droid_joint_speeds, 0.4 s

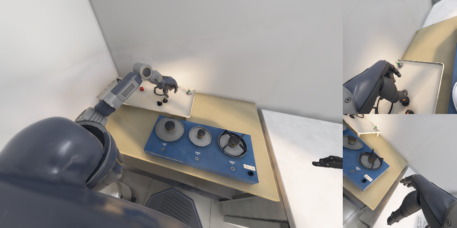R joints 86 57 -47 119 77 -103 -6, 368 -349 225, 0 0 -100, 94 34 0, 96, tips 15 -12 123, 21 106 124, 4 106 125, -13 107 122, -28 104 102. L joints 62 64 -66 87 71 -66 -14, 575 290 158, 13 -7 -99, -87 46 -15, 25, tips 15 -19 124, 15 -75 125, 6 -43 74, -10 -40 66, -21 -39 60. Torso joints 633. Base. Head 28 50. Camera 101 36 610, 57 30 -77, 47 -88 0

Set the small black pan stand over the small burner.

[0.00, -0.01, 0.00, 0.00, 0.00, 0.00, 0.00, 0.00, 0.000, 0.000, 0.000, 0.000, 0.000, 0.000, 0.000, 0.000, 0.000, 0.000, 0.000, 0.000, 0.000, 0.000, 0.000, -0.07, 0.17, 0.22, -0.81, 0.36, -0.01, -0.72, 0.74, 0.000, 0.000, 0.000, 0.000, 0.000, 0.000, 0.000, 0.000, 0.000, 0.000, 0.000, 0.000, 0.000, 0.000, 0.000, 0.001, 0.000, 0.000, 0.000, 0.00, 0.00]
